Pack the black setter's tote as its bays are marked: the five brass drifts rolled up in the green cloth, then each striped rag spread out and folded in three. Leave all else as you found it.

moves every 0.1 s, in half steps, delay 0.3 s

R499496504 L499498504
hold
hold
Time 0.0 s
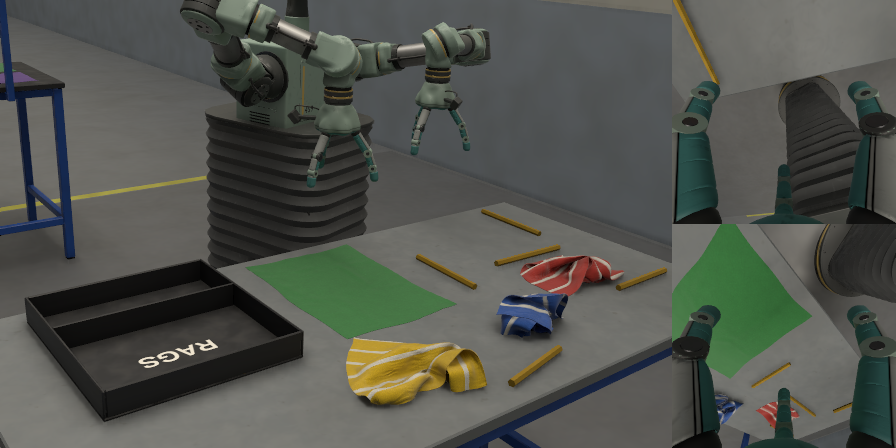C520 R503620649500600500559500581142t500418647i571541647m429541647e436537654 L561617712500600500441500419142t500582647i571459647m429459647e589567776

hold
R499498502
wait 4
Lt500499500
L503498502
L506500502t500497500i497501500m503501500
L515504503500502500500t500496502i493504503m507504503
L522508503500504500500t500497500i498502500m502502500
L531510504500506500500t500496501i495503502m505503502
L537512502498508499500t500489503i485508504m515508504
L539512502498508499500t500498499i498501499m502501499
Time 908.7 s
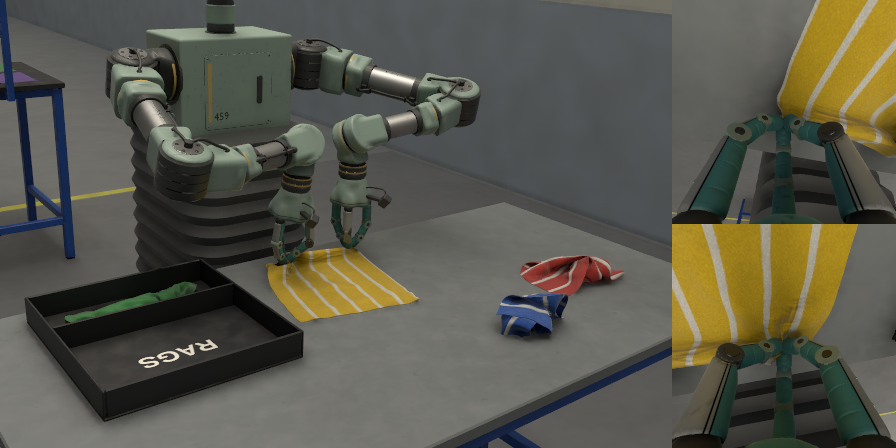C520 R477659627488599501401488503000t500490645i506502645m493504646e435599576 L511660653500600500484500401000t500507646i507495647m494496647e569587690

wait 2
R496498502t500519489i474487479m527484478 Lt500477485i472518476m527516476
R493498503t500510495i486494490m515491489 L498498503t500488492i483511487m516510487
Rt500499500i502503499m499500498 Lt500502498i499502497m500501497
R492498502t500495502i508506501m493504501 L498498506t500504500i503499500m496498500
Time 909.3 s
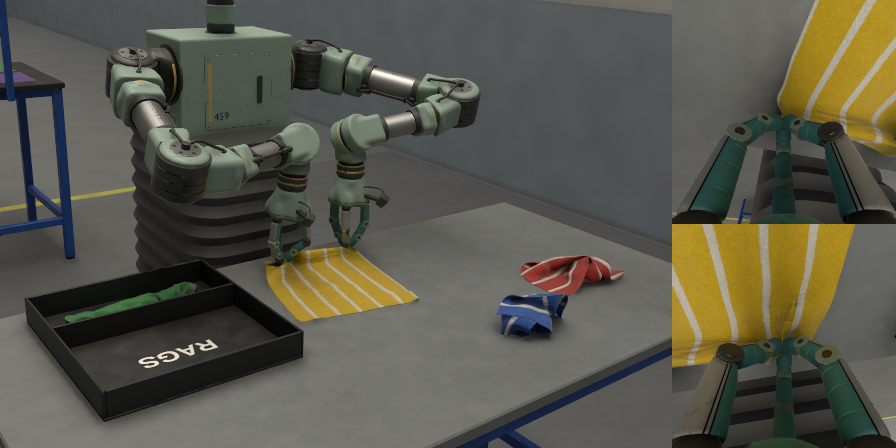C520 R477659627489599500401489503000t500490645i506502645m493504646e435600576 L511660654500600500483500401000t500507646i507495647m494496647e569587690

Rt500491502i511508501m489506501 Lt500510500i509496500m490494500
R492500502t500492502i509507502m491505501 L498498506t500508501i508496501m492495501
Rt500493501i507505501m493504501 Lt500508501i508496501m492495501
R492500502 L498500506
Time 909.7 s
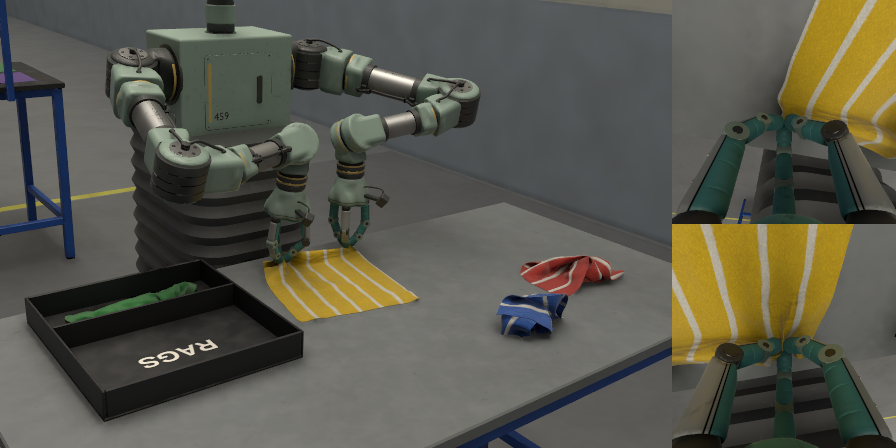C520 R476659627489599500401489503005t500488645i509504645m491505645e435600576 L511660654500600500483500401001t500510645i508495646m493496645e569587690

Rt500496500i504502500m496502500 Lt500504500i504498500m495497500
R492498502 Lt500503500i503498500
Rt500497500i503501500m497502500 L498498503
R492498502m498501500 L498498503
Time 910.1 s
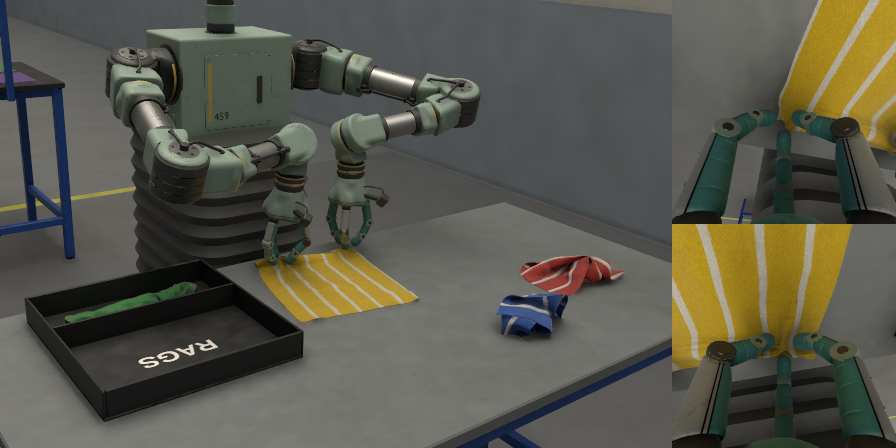C520 R475659628489599500401489503027t500478647i519511647m482511647e434600576 L511660655500600500483500401023t500520647i517490647m484490647e569588691

L498498506
R492498502
hold
hold
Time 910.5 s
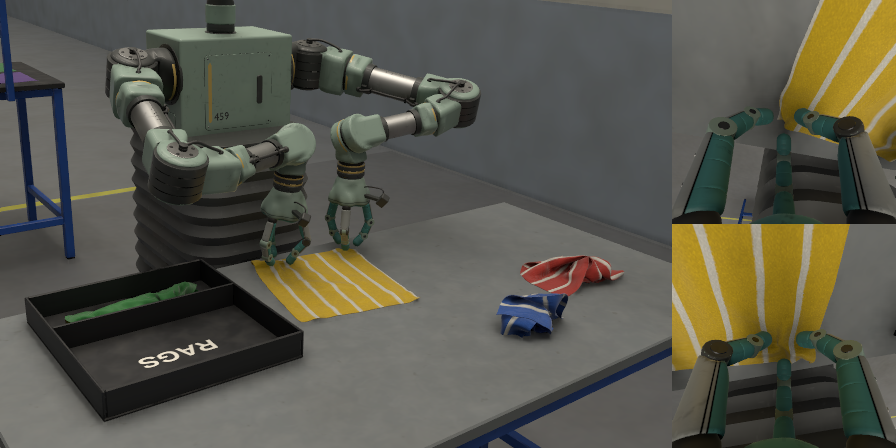C520 R474659628489599500401489503033t500475647i521512647m479512647e434600576 L511660656500600500483500401028t500522647i519489647m481489646e570588691

hold
hold
R498492499499502497500 L499492502
R497484498499506494500 L500484500501496498500t500502500i501500500m499499500
R495470497498512489500 L500468500501492498500
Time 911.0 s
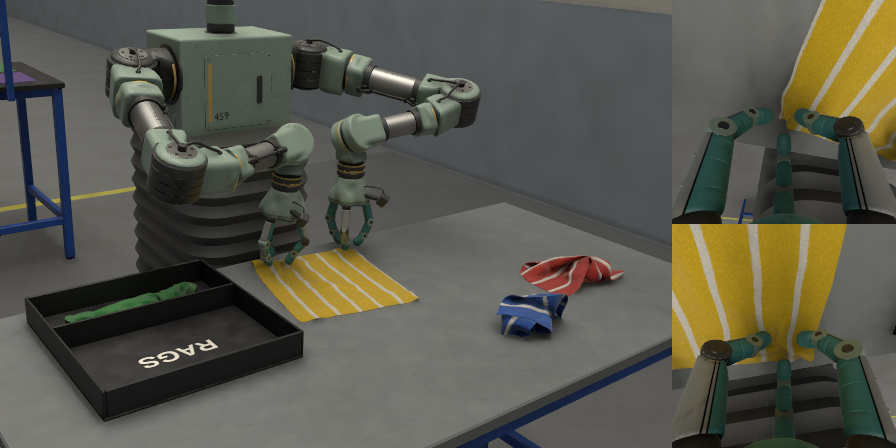C520 R474659628489599500401489503034t500475647i522512647m478513647e433600576 L511660656500600500483500401028t500522647i519489647m481489646e570588692

R493458493498518484500 L501456498501486498500i502499500m498499500
R492454490498528484500 L504454493500478500500
R493460486498536484500t500499500i500501500 L507460490500472500500
R493472486499544490500 L507472485500468500500
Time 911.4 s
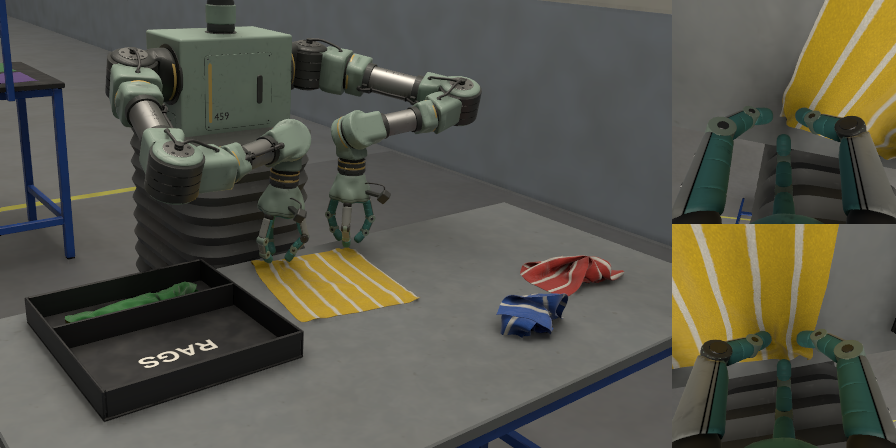C520 R474657627493600500400493507034t500475647i522512647m478513647e432600575 L511657656500600500486500401031t500524647i520489647m480488646e570587692

R496482488499546494500 L505480484501466498500
R496488488500548500500 L505486482501466498500
R498490489500548500500 L505490482500466500500t500501500
R496492488500550500500 L506492480500466500500
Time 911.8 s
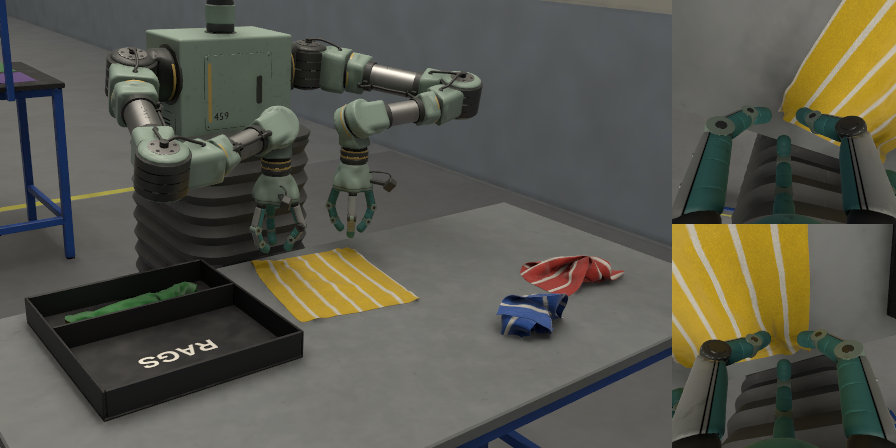C520 R473651625501600500405501530035t500474647i522513647m478513647e427599573 L513651654500600500504500400033t500524647i521488647m479488646e570583692

R496494488500550500500 L506494480500466500500
R496494488500550500500e487500494 L506492480500466500500
R494494487500548500500i501500500m499501500 L505494482500464500500m499500500
R495494485500548500500 L506492480498464499500
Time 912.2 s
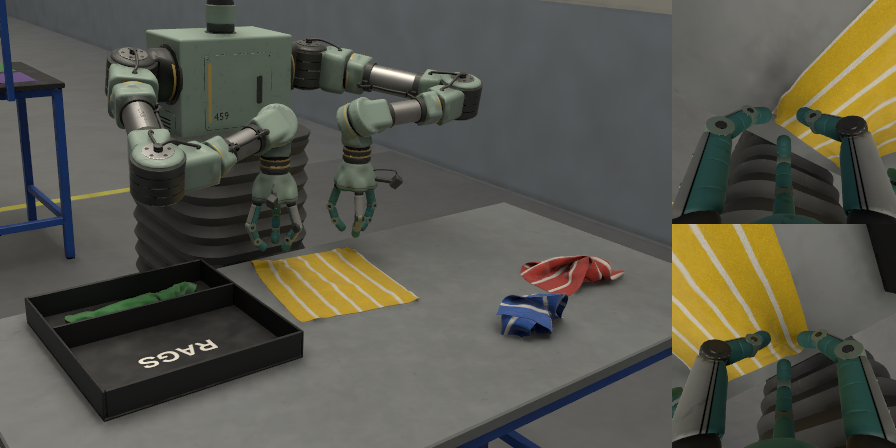C520 R473650623500600500415501552035t500474647i522513647m478513647e426600572 L514650651500600500521500402033t500525647i521488647m479488646e570584692

R497494486500548500500e488502497 L506492480498466499500
R497494486500550500500e487496494 L506492480498466499500
R496494488500550500500e487496494 L506492480500466500500t500501500i501499500
R496494488500550500500 L506494480500466500500
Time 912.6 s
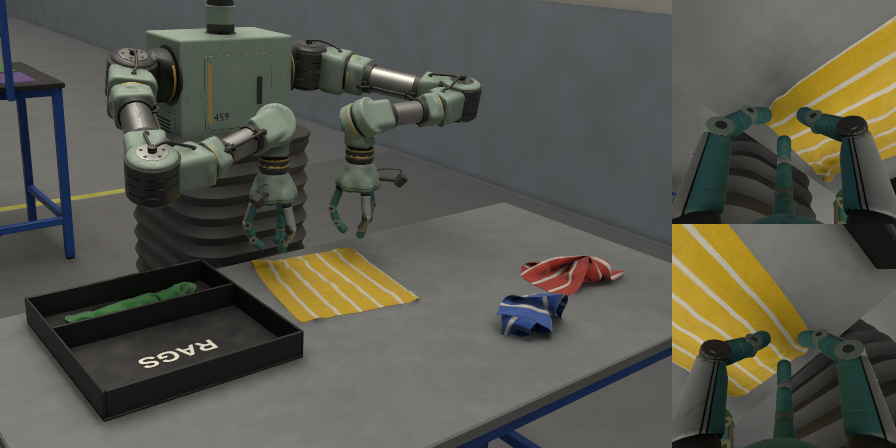C520 R472649620500600500432500573036t500474647i523513647m478513647e424600572 L515650648500600500540500408034t500525647i521488647m478488646e570585691

R497492486500548500500e486500496 L506492480500466500500
R497494486500548500500e487496494 L506492480501466498500
R495492485500548500500t500499500m499500500e488498497 L506492480501464498500t500501500i501500500m499499500
R494494487500550500500e486500496 L506494480500464500500
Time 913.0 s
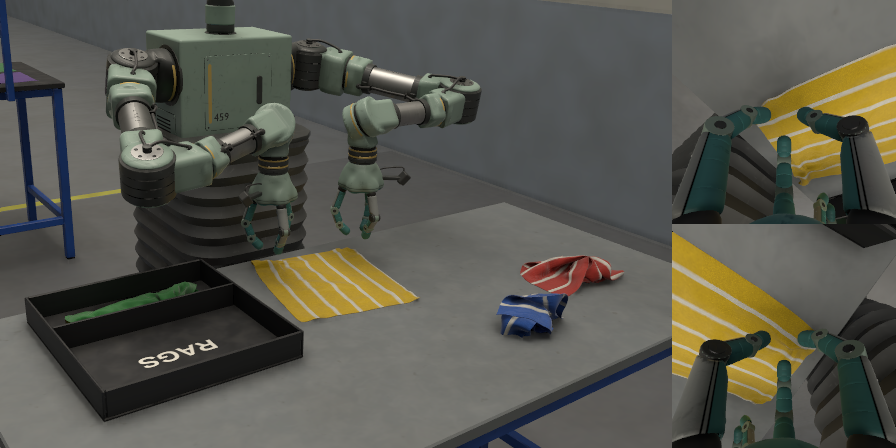C520 R472648618500600500455500589036t500474647i523513647m477513647e422600571 L517649644500600500556500417035t500526647i522487647m478488646e569586690

R496494488500550500500e487496494 L506494480500466500500
R496494488498546499500e489494495 L506494483500468500500
R498494489498540499500e491496496 L505494484500472500500
R498494492500530500500e492498497 L503494488498478499500
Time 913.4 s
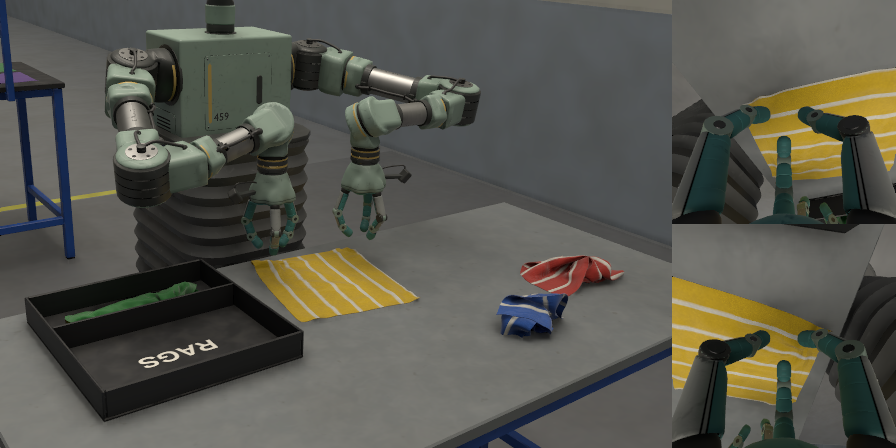C520 R472648616500600500481500598037t500473647i523513647m477513647e420600571 L518648641500600500572500430037t500527647i523487647m477487646e569587688

R498496496500520500500 L501496491498486499500
R498498499500512500500 L499496497500492500500
L498496499500496500500
hold
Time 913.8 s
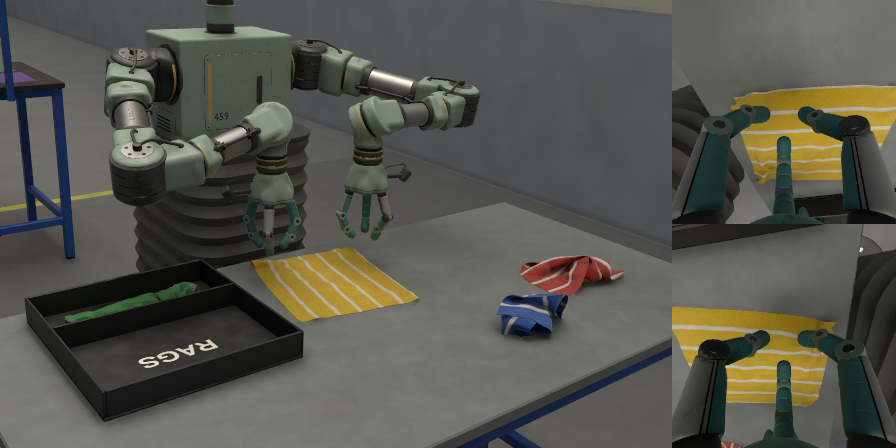C520 R472647614500600500503500600037t500473647i523513647m477513647e419599570 L519647638500600500581500442037t500527647i523487647m477487646e568588688

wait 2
R497502501 L499502502
R497508501 L499510502
R499520502 L498522503
R498532503 L498532503500498500500
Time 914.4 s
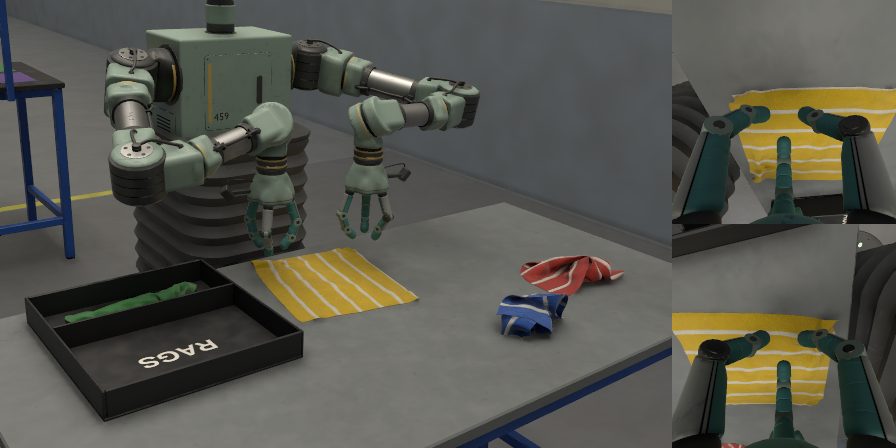C520 R472647614500600500507500600037t500473647i523513647m477513647e419599570 L519647638500600500583500444037t500527647i523487647m477487646e568588687

R498544503 L499544504
R498550503e490526505 L499550504
R498552503501500498500e490522505 L498552506498498499500
R498546503e491516503 L497546505498498499500
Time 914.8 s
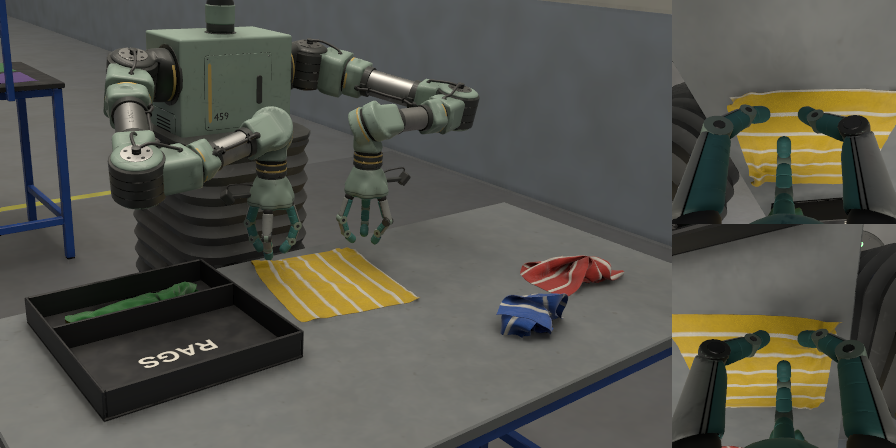C520 R472651614500600500507500600037t500473647i523513647m477513647e418602571 L519651638500600500583500445037t500527647i523487647m477487646e568591688

R498536503 L498536503
R499524502 L498524503500498500500
hold
R499504502 L497504501
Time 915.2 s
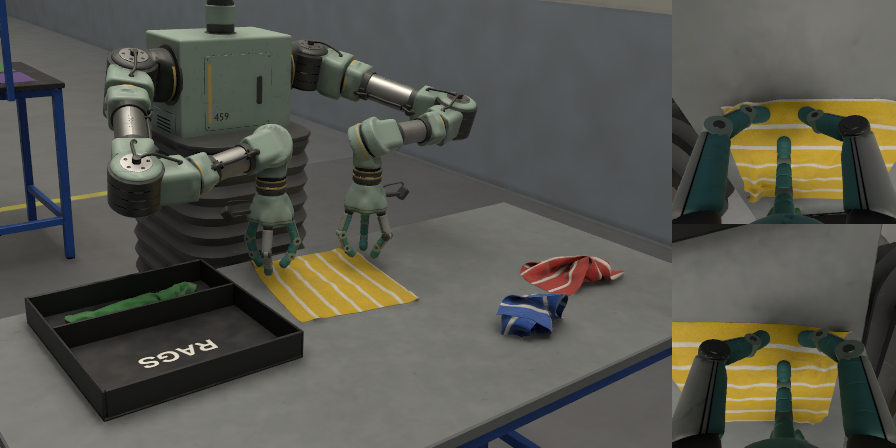C520 R472659614500600500507500600037t500473647i523513647m477513647e417605571 L519659638500600500584500445037t500527647i523487647m477487646e567595689

R499500502
hold
hold
L499498502
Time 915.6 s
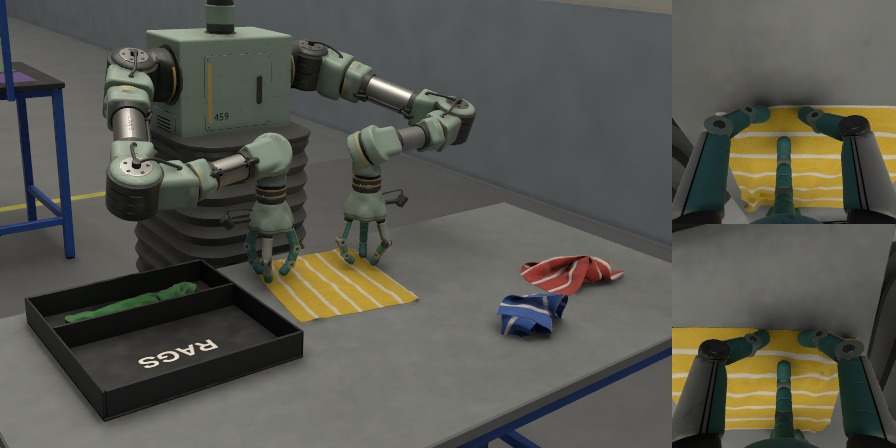C520 R472662614500600500507500600037t500473647i523513647m477513647e416606572 L519662639500600500584500446037t500527647i523487647m477487646e567597689

R499500502 L499500502
R499502502 L499502502
R499504502 L499504502
R497504501 L499504502
R497504501 L499504502
R497504501t500505500i496498500m504498500 L499504502t500495500i495502500m503502500
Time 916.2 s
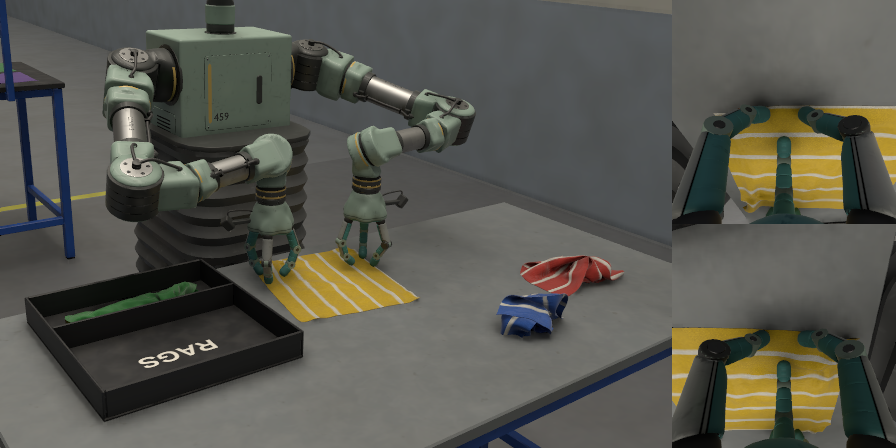C520 R472662614501600500507500600037t500473647i523513647m477513647e416607572 L519663638500600500584500446037t500527647i523487647m477487646e567598689

R497504501t500506500i495497500m505497500 Lm504502500
R497504501t500506500 Lt500495500i495503500m504502500
Rt500506500i496497500m505497500 Lt500495500i496503500m504502500
Rt500506500i496498500m505497500 Lt500495500i496503500m504502500
